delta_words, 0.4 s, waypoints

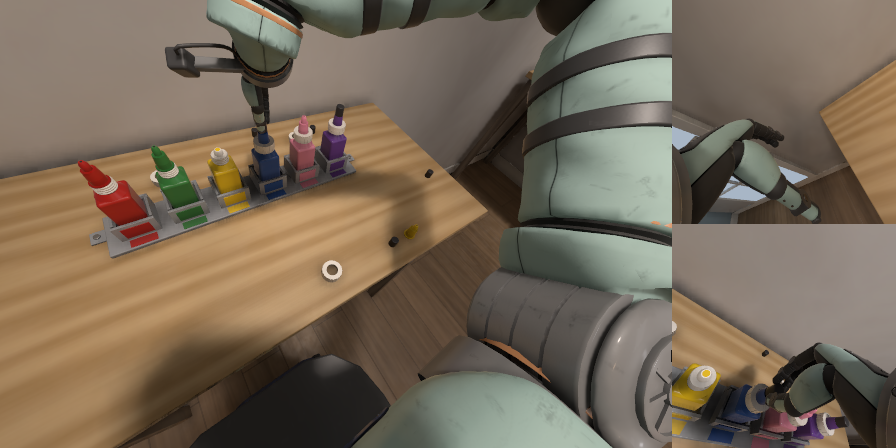R -85 247 355, 0 100 0, -21 0 98, 11, tips 13 25 105, 18 50 106, 3 48 106. L -486 120 -45, 0 100 0, 77 0 -64, 81, tips 13 10 103, 18 -89 104, 3 -90 105. Base. Camera 405, 14 83 54, 99 -17 0

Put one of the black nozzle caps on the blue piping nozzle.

R right 0 open 7t500497500i500504500m500504500 L right 0 B500500500
